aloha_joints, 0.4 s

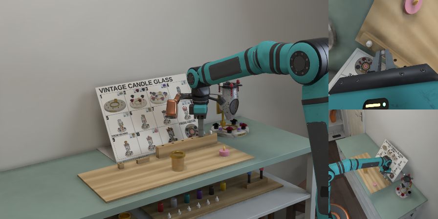R joints -11 10 98 0 72 -50, 734 124 867, 0 0 -100, -87 50 0, 12. Camera -759 833 1424, 90 -34 -27, -36 -93 -4
[-0.184, 0.170, 1.711, -0.006, 1.255, -0.867, 0.11]

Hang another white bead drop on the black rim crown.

[-0.178, 0.155, 1.632, -0.006, 1.349, -0.873, 0.00]
